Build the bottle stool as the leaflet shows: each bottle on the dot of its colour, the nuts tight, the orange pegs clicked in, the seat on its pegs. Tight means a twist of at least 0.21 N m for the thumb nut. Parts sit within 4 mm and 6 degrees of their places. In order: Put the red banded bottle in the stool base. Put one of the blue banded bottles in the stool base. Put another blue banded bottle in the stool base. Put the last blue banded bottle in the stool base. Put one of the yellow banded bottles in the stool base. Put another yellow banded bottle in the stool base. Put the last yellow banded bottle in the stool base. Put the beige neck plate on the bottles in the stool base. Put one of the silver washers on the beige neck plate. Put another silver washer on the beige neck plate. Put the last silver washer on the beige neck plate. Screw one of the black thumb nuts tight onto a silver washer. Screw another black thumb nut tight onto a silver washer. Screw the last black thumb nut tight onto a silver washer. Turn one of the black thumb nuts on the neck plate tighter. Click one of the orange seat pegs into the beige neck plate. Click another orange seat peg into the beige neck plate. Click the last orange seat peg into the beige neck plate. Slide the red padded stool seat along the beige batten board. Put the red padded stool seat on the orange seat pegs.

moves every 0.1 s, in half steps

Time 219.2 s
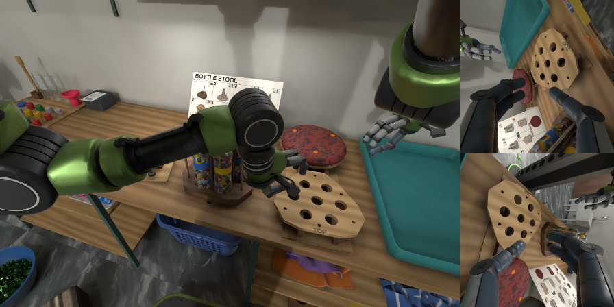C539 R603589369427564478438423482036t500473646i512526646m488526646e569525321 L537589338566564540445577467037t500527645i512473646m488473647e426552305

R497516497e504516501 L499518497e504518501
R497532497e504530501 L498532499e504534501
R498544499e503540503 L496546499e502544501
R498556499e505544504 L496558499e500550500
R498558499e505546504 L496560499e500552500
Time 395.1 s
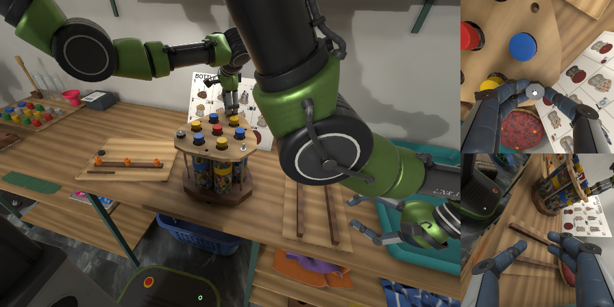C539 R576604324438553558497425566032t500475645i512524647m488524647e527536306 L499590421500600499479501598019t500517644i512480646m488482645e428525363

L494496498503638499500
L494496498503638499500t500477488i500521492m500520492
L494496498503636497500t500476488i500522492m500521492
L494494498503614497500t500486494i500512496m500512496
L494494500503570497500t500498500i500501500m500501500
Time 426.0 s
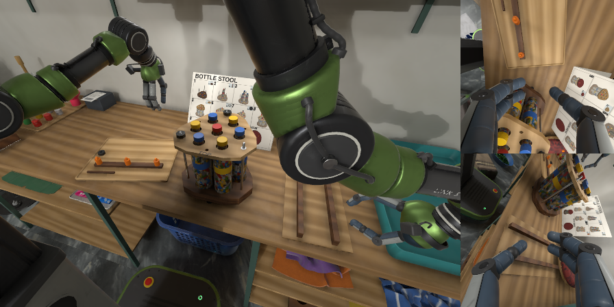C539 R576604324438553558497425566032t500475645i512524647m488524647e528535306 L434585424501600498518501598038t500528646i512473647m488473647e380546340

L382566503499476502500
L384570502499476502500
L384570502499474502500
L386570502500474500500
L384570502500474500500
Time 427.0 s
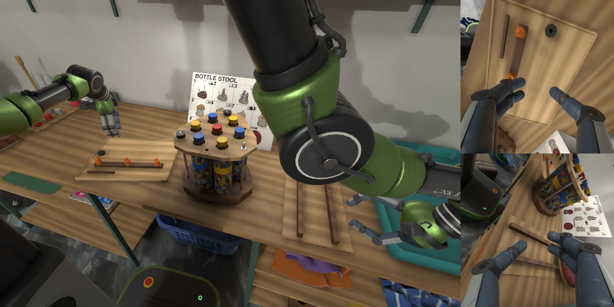C539 R576604324438553558497425566032t500475645i512524647m488524647e528535306 L384616427502600497479503598038t500528646i512473647m488473647e375546326

L386570502499476502500
L397568502501478503500
L411562502501482503500
L439556502501488503500
L462550501499492502500
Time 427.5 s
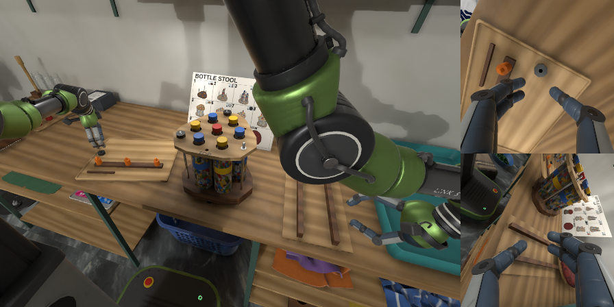C539 R576604324438553558497425566032t500475645i512524647m488524647e528535306 L364631427502600497464503593038t500528645i512473647m488473647e377546331

L483534501
hold
L496504499502500501500
hold
hold
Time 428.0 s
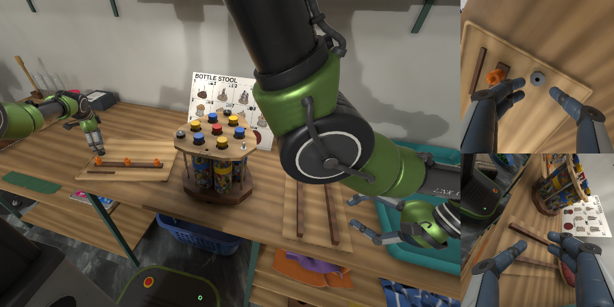C539 R576604324438553557497425566032t500475645i512524647m488524647e528535306 L361635427501600497463503593038t500528645i512473647m488473647e376546333

hold
hold
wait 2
L497500501
hold
hold
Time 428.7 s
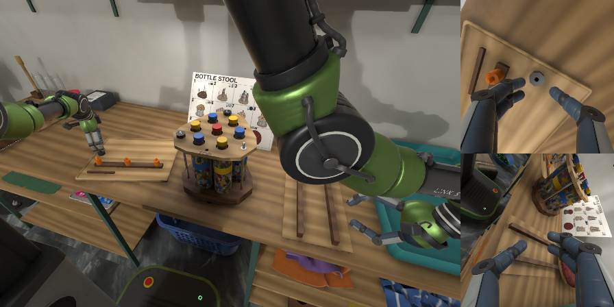C539 R576604324438553557497425566032t500475645i512524647m488524647e528535306 L361635428501600497463503593038t500528646i512473647m488473647e376546333

hold
L498500499500486500500
L496500501500474500500
L496500501500464500500
L494500500500458500500
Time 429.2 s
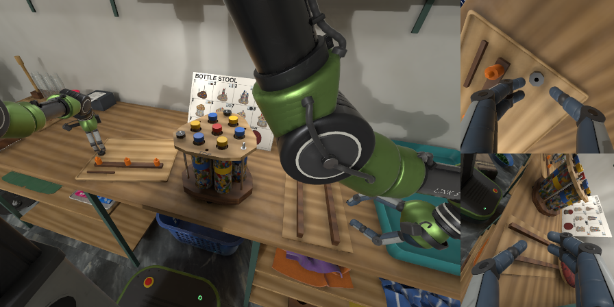C539 R576604324438553558497425566032t500475645i512524647m488524647e528535306 L361635428502600498449503586038t500528645i512473647m488473647e376546334

L493500502500456500500
L493500502500456500500
L493500502500460500500
L494498500500464500500
L496498501500476500500
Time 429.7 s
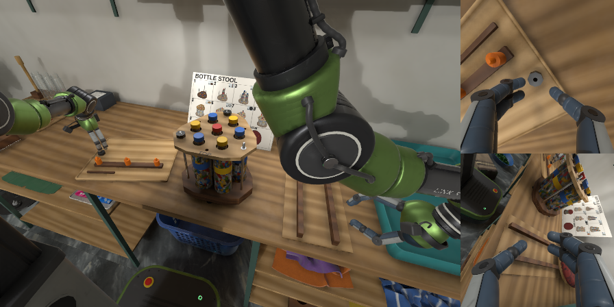C539 R576604324438553557497425566032t500475645i512524647m488524647e528535306 L360635429502600498425503566038t500528646i512473647m488473647e376546338

hold
hold
hold
hold
L497512491
L494522486
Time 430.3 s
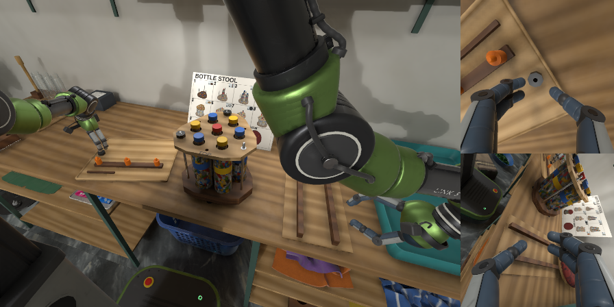C539 R576604324438553558497425566032t500475645i512524647m488524647e528535306 L360636428502600498423503564038t500528645i512473647m488473647e376546338

L493530483
L495530490
L497528495
L498526499
L498518499
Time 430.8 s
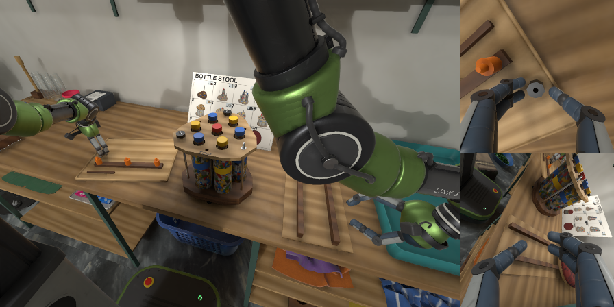C539 R576604324438553558497425566032t500475645i512524647m488524647e528535306 L359642427502600498423502564037t500527645i512473647m488473647e376546340

Lt500497501i500505500m500505500
Lt500492501m500506500
Li500506500m500506500
Lt500496501i500506500m500506500
Lt500495500i500505500m500505500
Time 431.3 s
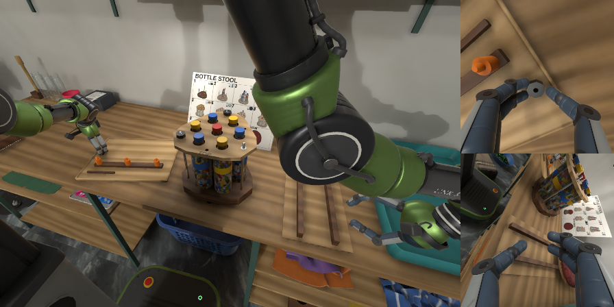C539 R576604324438553558497425566032t500475645i512524647m488524647e528535306 L359642427501600499423502564024t500522646i512480647m488480647e376546340

L502512492t500495499i500504499m500504499
Lt500485494i500513495m500513495
Lt500475487i500520491m500521491
L499498497t500476488i500519492
L498488499t500482493i500515495m500515495
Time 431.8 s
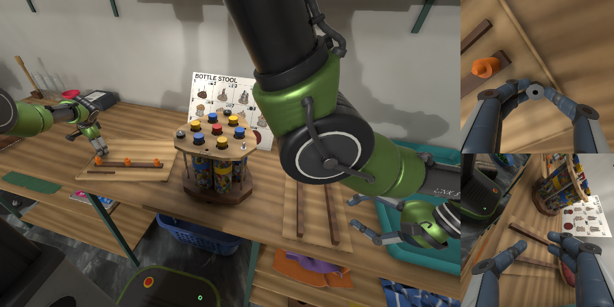C539 R576604324438553558497425566032t500475645i512524647m488524647e528535306 L360643426502600498423503564019t500518644i512482646m488482646e376546340

L498476499t500484494
L498464499t500483493m500516494
L498458499
L496458499t500483493
L496462499
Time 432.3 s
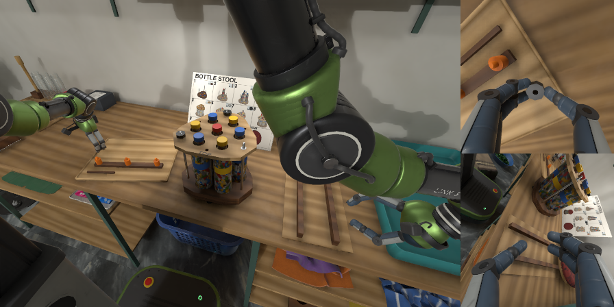C539 R576604324438553558497425566032t500475645i512524647m488524647e528535306 L359635427502600498423503564020t500518644i512481646m488481647e376546337

L498474499
hold
hold
Lt500484494
hold
L501496496
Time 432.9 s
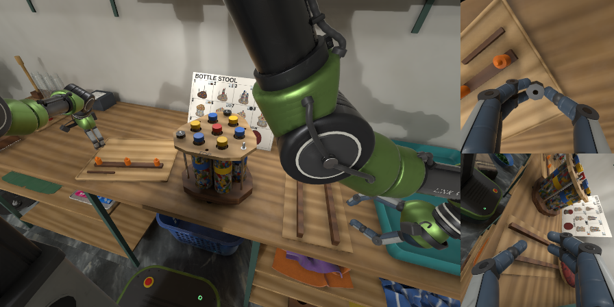C539 R576604324438553557497425566032t500475645i512524647m488524647e528535306 L359633427502600498423503564020t500519644i512482646m488481646e376546336

L516486490500502500500
L536472484
L564452476500504500500
L584436472500506500500
L597428465500508500500
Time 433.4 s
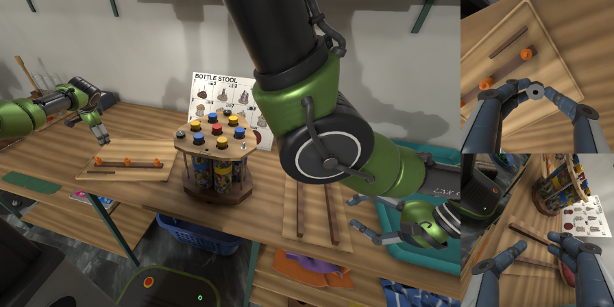C539 R576604324438553557497425566032t500475645i512524647m488524647e528535306 L372624423501600498425502566020t500519644i512482646m488482646e376546329

L602424462501508498500t500481492i500517493m500518493
L602424462499508497500t500479491i500519492m500520492
L604424461499506497500t500478490i500520492
L604424463499506497500m500521491
L604424461499506497500
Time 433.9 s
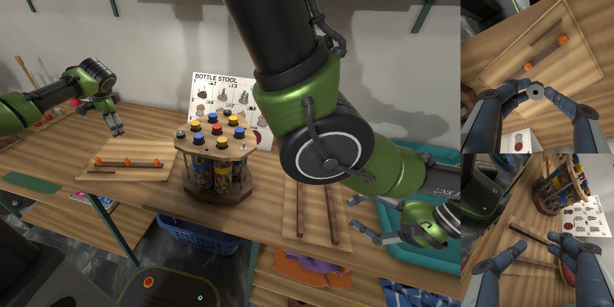C539 R576604324438553557497425566032t500475645i512524647m488524647e528535306 L395607414501600499429502570019t500518644i512482646m488482646e372546324

L604422461499508497500
L606422462498508499500
L605422464498508499500
L605424464498508499500
L606424462499506497500
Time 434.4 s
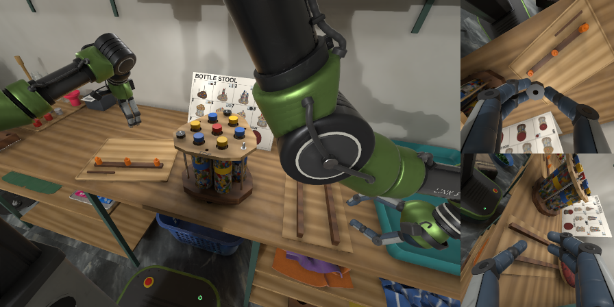C539 R576604324438553557497425566032t500475645i512524647m488524647e528535306 L418590406501600499433501574019t500518644i512482646m488482646e372546329

L609428460499506497500
L613436460499508497500
L617448459498508499500
L622462456498514499500
L625474455498518499500
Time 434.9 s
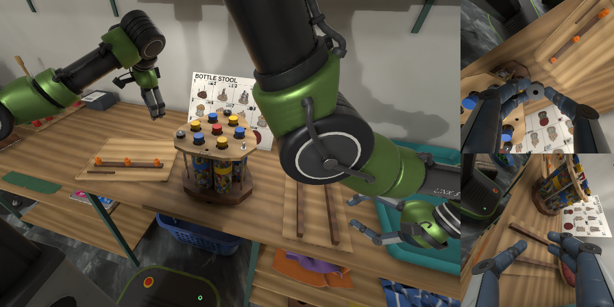C539 R576604324438553557497425566032t500475645i512524647m488524647e528535306 L444578397501600499439502579019t500518644i512482646m488482646e382546338

L627486455499516497500
L627492455499514497500
L627496455499514497500
L625496453500518500500
L625498453500516500500
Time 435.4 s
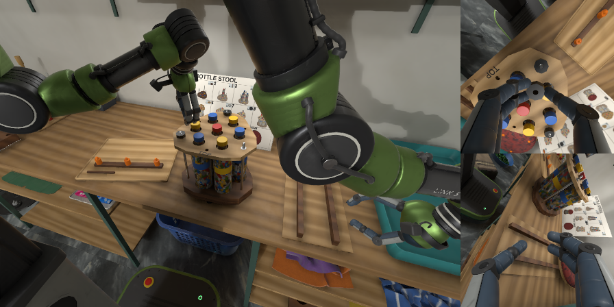C539 R576604324438553557497425566032t500475645i512524647m488524647e527535306 L472577387501600498449502586019t500518644i512482646m488482646e400543343

L625498453501512498500
L627498454499504497500
L625496455499496497500
L622496456499492497500
L614498458501490498500
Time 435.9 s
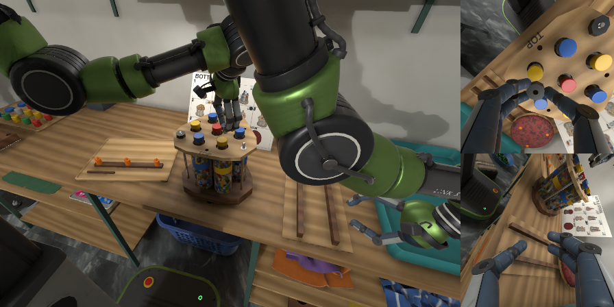C539 R576604324438553557497425566032t500475645i512524647m488524647e527536306 L500577377501600498449502586019t500518644i512482646m488482646e422534345

L593500464501494498500
L565502474
L534502485
L513500493t500480492i500519493m500519492
Lt500485495i500514495m500515494
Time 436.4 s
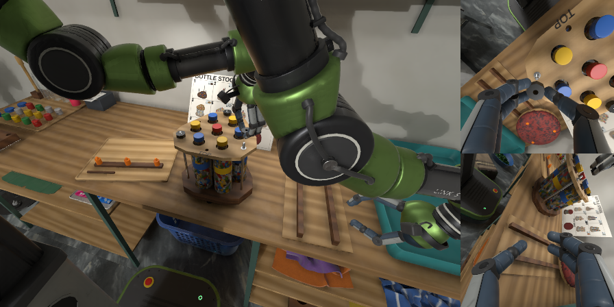C539 R576604324438553557497425566032t500475645i512524647m488524647e527536306 L512578373501600498447502585019t500519644i512482646m488482646e435525344

hold
hold
hold
hold
hold
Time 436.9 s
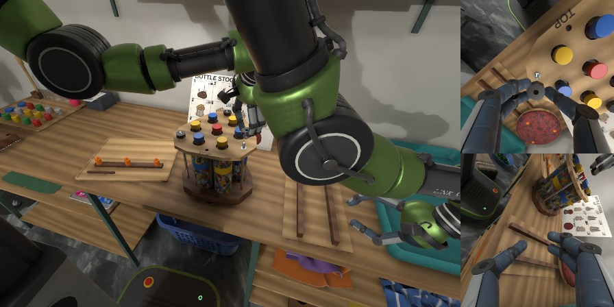C539 R576604324438553558497425566032t500475645i512524647m488524647e527536306 L512578373501600498448502585020t500519645i512482646m488482646e435525344

hold
hold
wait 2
L494514494
L490530493t500485495i500513495m500514495
L488536492
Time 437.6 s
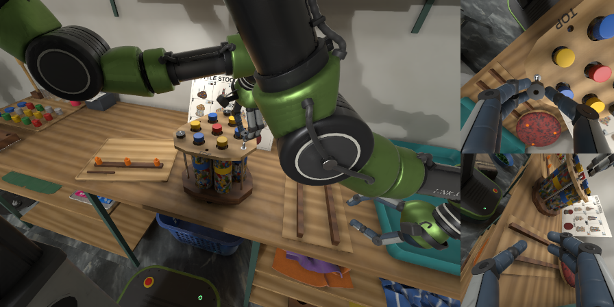C539 R576604324438553558497425566032t500475645i512524647m488524647e527536306 L511581373501600498448502585020t500519645i512482646m488482646e434526344

L491532495
L493524496
L497520497
L497514497
L498514499
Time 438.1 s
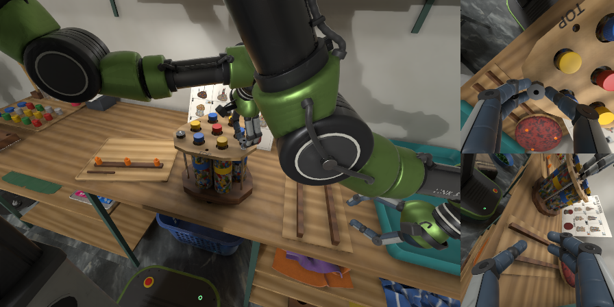C539 R576604324438553558497425566032t500475645i512524647m488524647e527536306 L510586372501600498448502585020t500520645i512482646m488482646e433527344

L498514499
L498512499
L496508499
hold
Lt500482492i500515494m500516494
Lt500479491i500517493m500517493
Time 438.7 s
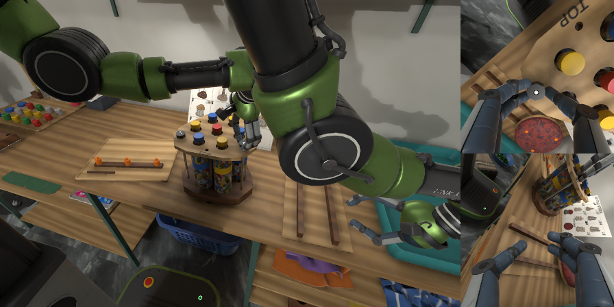C539 R576604324438553558497425566032t500475645i512524647m488524647e527536306 L510588372502600498448502585020t500519645i512482646m488482646e433526344

Lt500478490i500518492m500519492
L496502499500508500500i500518493
L497500497502548501500t500481492i500516493m500517493
L497500497504592501500t500482493i500515494m500516494
L497500497504622501500t500483494m500515495
L497500497504634499500i500514495
